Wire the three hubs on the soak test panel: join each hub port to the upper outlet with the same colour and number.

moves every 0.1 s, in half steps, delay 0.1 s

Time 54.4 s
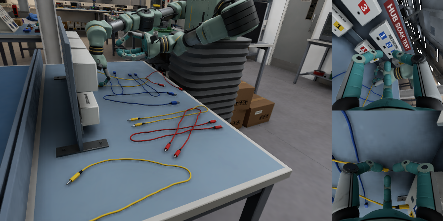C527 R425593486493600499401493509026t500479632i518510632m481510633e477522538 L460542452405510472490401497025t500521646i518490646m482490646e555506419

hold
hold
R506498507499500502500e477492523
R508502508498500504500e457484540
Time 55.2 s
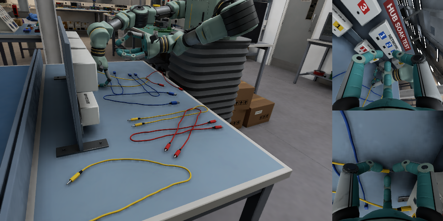C527 R425595487489599498401490509026t500479632i518510632m481510633e468519546 L460542452405510472490401497025t500521646i518490646m482490646e555506419

hold
R505498504
hold
hold
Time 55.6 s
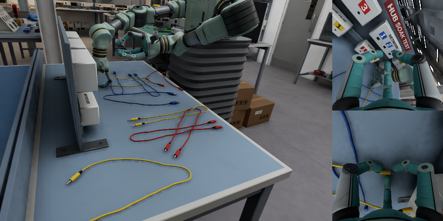C527 R426596486488599498401488509026t500479632i518510632m481510633e467518548 L461542452405511472490401497025t500521646i518490646m482490646e555506419

hold
R504498506t500504500i497498500m504498500
R505500504i496498500m505498500
Rt500504500m505498500
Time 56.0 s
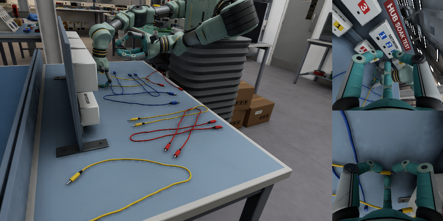C527 R426596487488599498401488509022t500481632i517509632m483509633e467518548 L460542452405511472490401497025t500521646i518490646m482490646e555506419

Rt500499500i496498500m501500500
Ri496498500
R504498506i496498500
Ri496498500
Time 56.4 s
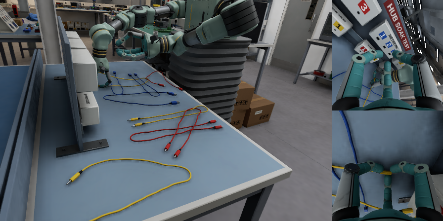C527 R426596486488599498401488509017t500482632i512507632m485509633e467519548 L460542452405511472490401497025t500521646i518490646m482490646e555506419

Ri496498500
Ri496498501m499500500
Ri496498500
Ri496497500
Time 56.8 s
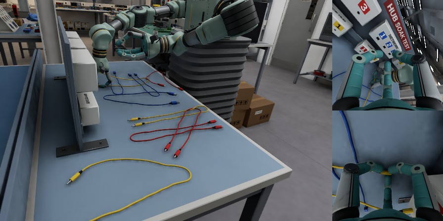C527 R426596487488599498401488509014t500482632i508505633m485509633e467519548 L460542452405511472490401497025t500521646i518490646m482490646e555506419

Rt500502500i498499498m503498499
Rt500505498i495497495m507496496
R504496506t500504499i497498497m505497497
R504492506499498497500t500503499i496498497m505497497
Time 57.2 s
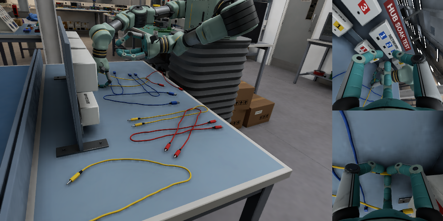C527 R426596487488599498401488509010t500484631i506502632m486508632e467519548 L460542452405511472490401497025t500521646i518490646m482490646e555506419

R508486508501496494500
R520486513503490488500
R535490519504486485500
R541496522504484485500
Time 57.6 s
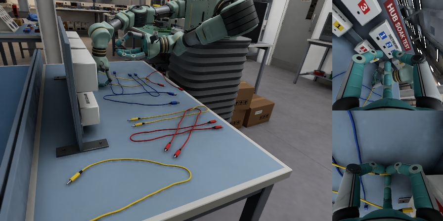C527 R428595487492600498400493505008t500486631i506501632m486508632e467518548 L460542452405511472490401497025t500521646i518490646m482490646e555506419

R534500521501486487500
R524502515501492492500
R513504510
R507502505
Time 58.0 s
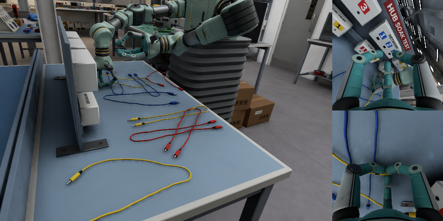C527 R433596490500600499400500497008t500486631i506501632m486508632e464517552 L460542452405511472490401497025t500521646i518490646m482490646e555506419

hold
hold
hold
hold
Rt500500499i497501498
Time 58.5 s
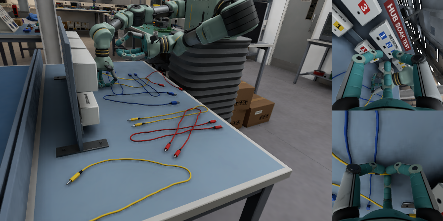C527 R433596490500600500400500497008t500486631i506501632m486508632e464518551 L460542452405511472490401497025t500521646i518490646m482490646e555506419

Rt500497501i503505500m500500499
Rt500494502i509508501m497502501
Rt500494502i511509501m496503501
Ri509506501m496502501
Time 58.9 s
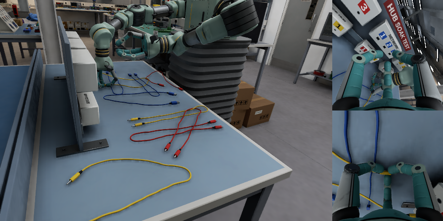C527 R433596490500600500400500498016t500482632i511506632m485509632e464518551 L460542452405511472490401497025t500521646i518490646m482490646e555506419

hold
hold
hold
hold
